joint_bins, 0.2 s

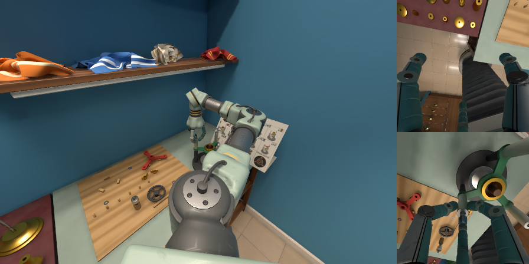R joints 93 119 -86 88 -132 119 -26, 113 -721 187, 0 0 -100, -70 71 0, 21, tips 0 -19 146, 16 9 146, -15 9 146. L joints 110 9 -89 90 -108 116 -47, 451 -29 325, 0 0 -100, 0 -100 0, 142, tips 0 82 147, 71 -41 147, -71 -41 147. Torso joints 378. Base. Head -84 32. Camera 33 -93 635, 9 -84 -53, -99 -10 0

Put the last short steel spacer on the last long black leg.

128 128 128 128 128 128 128 48 128 126 128 130 129 128 127 129 128 128 128 128 128 128 128 128 255 128 128 128 128 128 128 128 128 128 128 128 128 128 128 128
